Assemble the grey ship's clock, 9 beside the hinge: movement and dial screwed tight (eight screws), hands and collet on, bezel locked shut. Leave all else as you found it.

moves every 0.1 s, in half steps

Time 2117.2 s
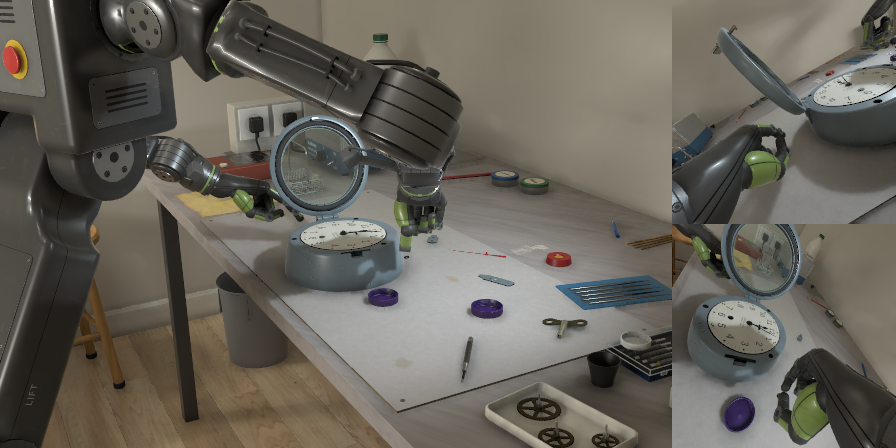C519 R522624560492600502516499599000t517537606i519553607m507544569r490541561l478541555e517552463 L463636621537593491412531463000t533422594i529390622m505460564r490462559l478463554e353574627

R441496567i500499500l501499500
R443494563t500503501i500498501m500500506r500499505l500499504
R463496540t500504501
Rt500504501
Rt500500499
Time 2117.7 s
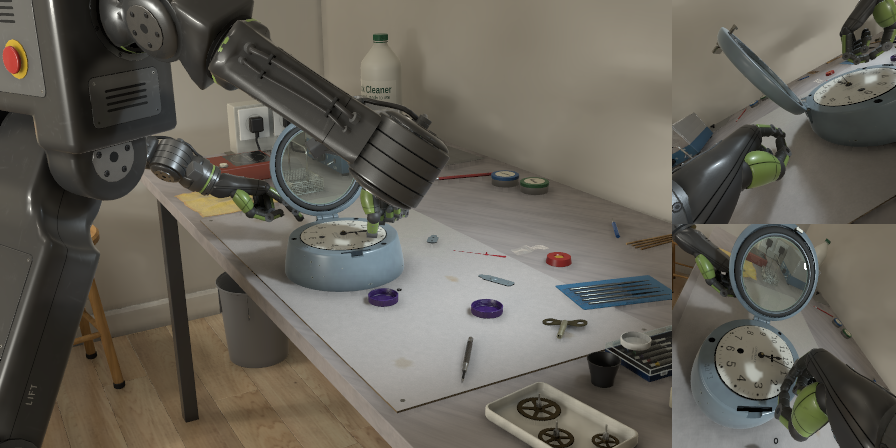C519 R511623573492600502516499599000t517540607i519552608m507544574r490540566l478539559e515564472 L463636621537593491412531463000t533422594i529390622m505460564r490462559l478463554e353574627

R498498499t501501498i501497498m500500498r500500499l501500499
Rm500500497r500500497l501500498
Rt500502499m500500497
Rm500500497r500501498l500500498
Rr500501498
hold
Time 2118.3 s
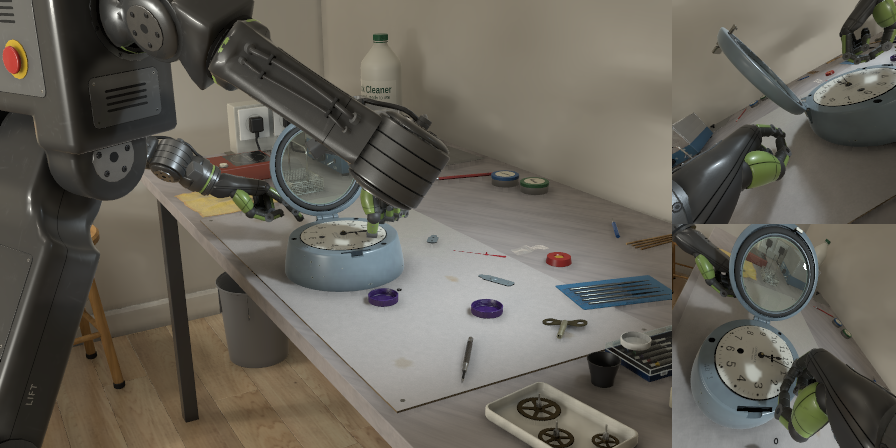C519 R511623573492600502516499599000t517540606i520551608m507544570r490541562l479540556e515564473 L463636621537593491412531463000t533422594i529390622m505460564r490462559l478463554e353574627

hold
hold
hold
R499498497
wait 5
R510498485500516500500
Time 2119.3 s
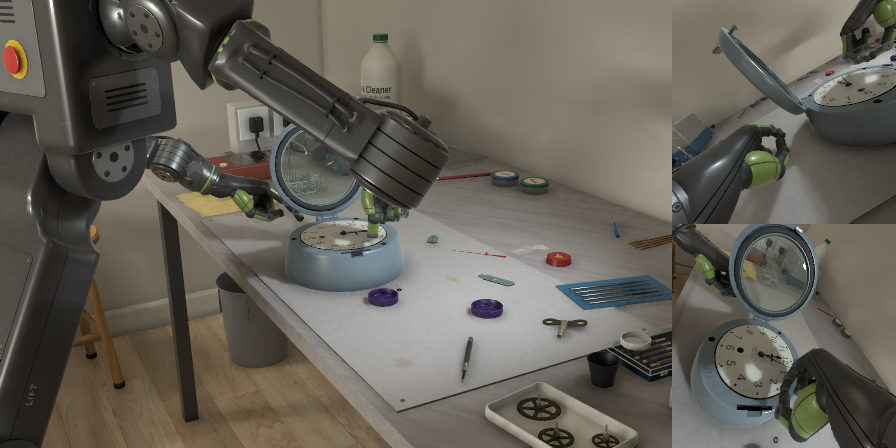C519 R512623572492600502518499598000t517540606i520551608m507544570r490541562l479540556e515564472 L463636621537593491412531463000t533422594i529390622m505460564r490462559l478463554e353574627

R523496469500530500500
R528496461500536500500
R531498461500536500500
R530498462499536502500
R531496465499536502500
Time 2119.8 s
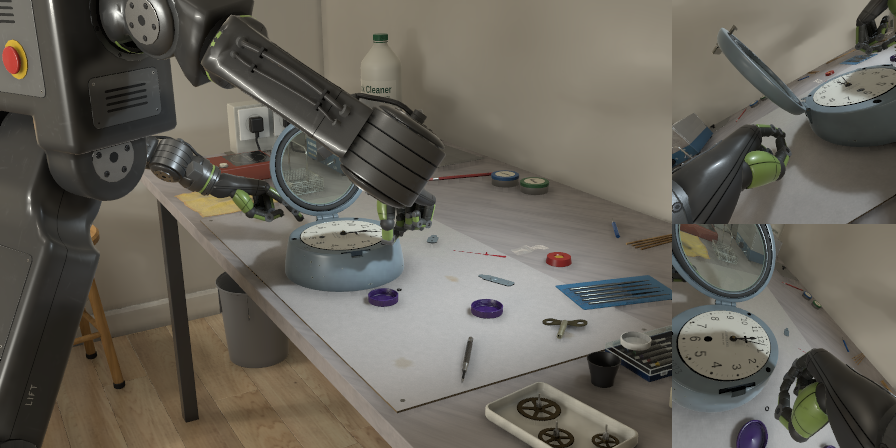C519 R520623562492600505550500587000t517540606i520551608m507544570r490541562l479540556e513561464 L463636621537593491412531463000t533422594i529390622m505460564r490462559l478463554e353574627

R528496466500536500500
R525498466500532500500
R514498478500520500500
R506498492
hold
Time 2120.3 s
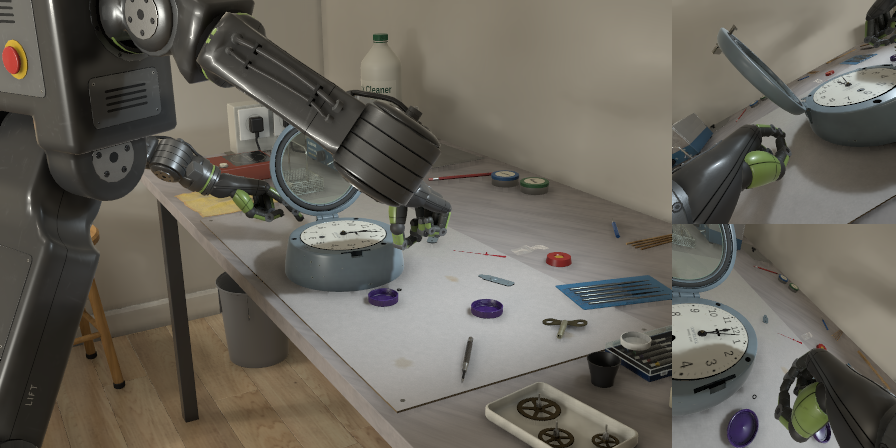C519 R525623557493599507565500576000t517540606i520551608m507544570r490541562l479540556e511559459 L463636621537593491412531463000t533422594i529390622m505460564r490462559l478463554e353574627

hold
R497496501500500500500
hold
Rt503502501i499501501
Rt521512501i497518511m499497514r500499504l500500501
Rt538526495i498557510m497522547r499504534l501499514
Rt540539483i506580492m496575551r495543557l493517542
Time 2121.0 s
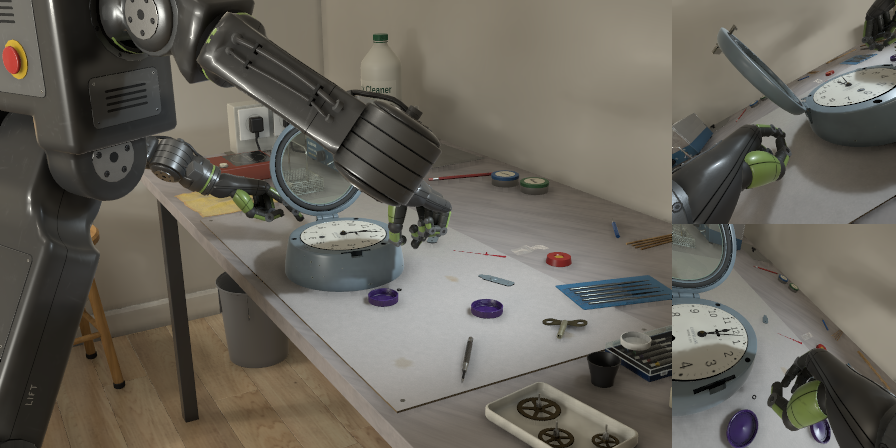C519 R525622557492599507565500576000t540551608i516576620m506543592r492539573l479538560e511559460 L463636621537593491412531463000t533422594i529390622m505460564r490462559l478463554e353574627

Rt523545472i509567478m498606515r488595535l483560542
Rt501540471i509534479m501578488r491594501l477580512
Rt490525481r500553482l487558490
Rt494510491i500499501m501505496l497521488
Rt498495504i494477519m499479512r503493505l501502498
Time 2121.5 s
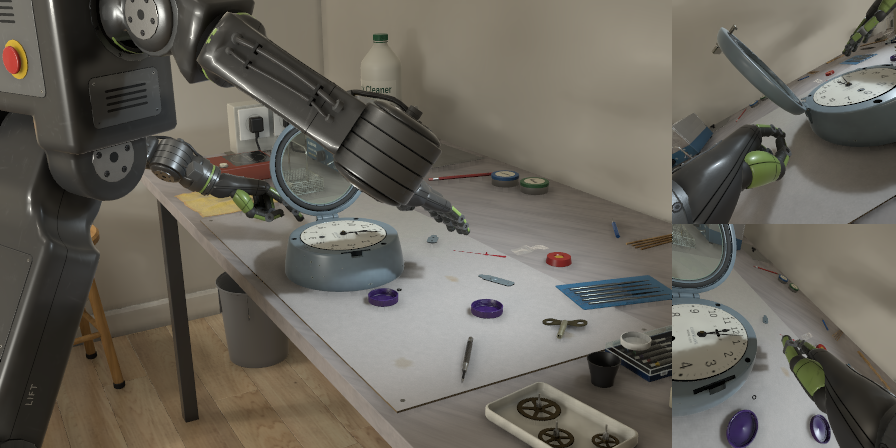C519 R525622557492599507565500576027t558603574i526642599m504646609r482639604l459616592e511559460 L463636621537593491412531463000t533422594i529390622m505460564r490462559l478463554e353574627

Rt496479512i491445529m499432513r503457517l503483509
Rt485465513i493419521m501406479r506414497l512442507
Rt473457503i497435507m503428454r506417460l517427477
Rt472463497i501458496m502470457r504452451l513448461
Rt480476494i501486497
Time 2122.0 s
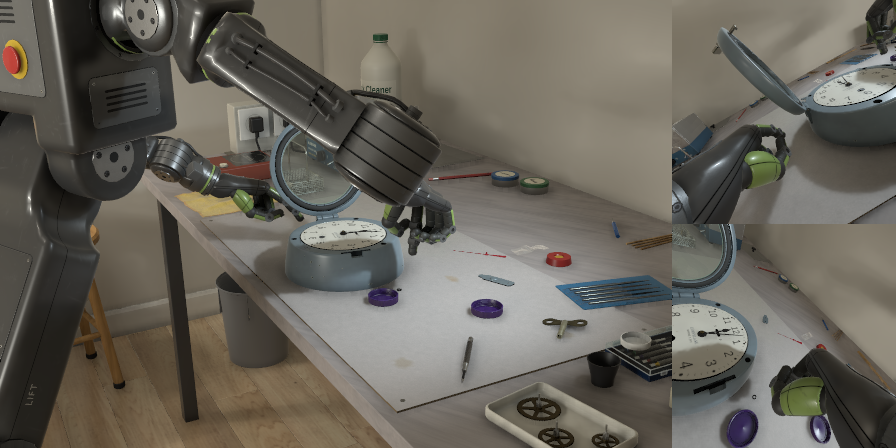C519 R525623557492599507565500576000t532556585i517553626m506544581r489541579l475540576e511559459 L463636621537593491412531463000t533422594i529390622m505460564r490462559l478463554e353574627

Rt492490496i500495498m500499494l503498488
Rt497498497r501500494l501500494
R494508501t497499498
R489528505m500500499l500501497
R488540507t498499499r500501499
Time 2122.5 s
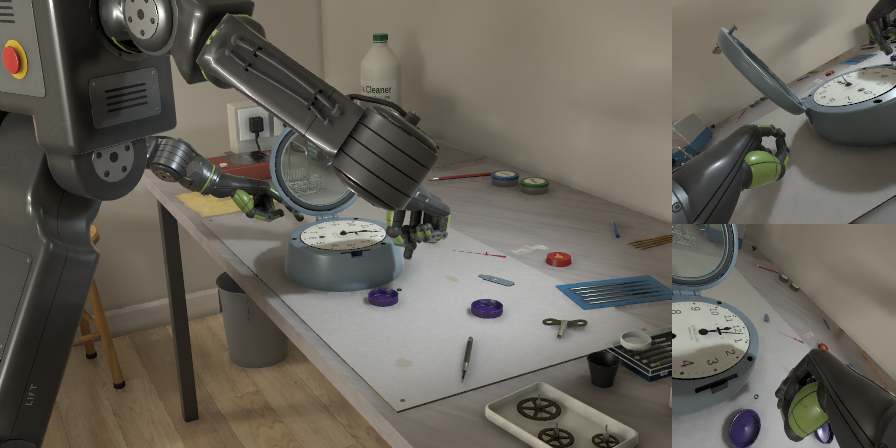C519 R524625557492599507565500576000t521545581i517548624m506543575r491540567l478539560e510561460 L463636621537593491412531463000t533422594i529390622m505460564r490462559l478463554e353574627

R488538507
R489530505
R491524503
R491520503
R491520503
